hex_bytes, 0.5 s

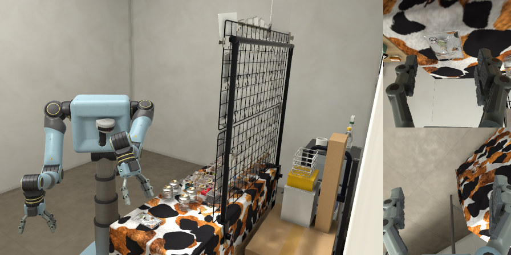R -626 771 1072, -1 100 2, 98 0 21, 104. L -173 539 956, 37 84 -40, 73 1 69, 76. Camera 1617, 1 26 97, 100 -4 0

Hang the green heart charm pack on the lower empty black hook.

80080080080080080000070D7CD9E86A365F83B44F
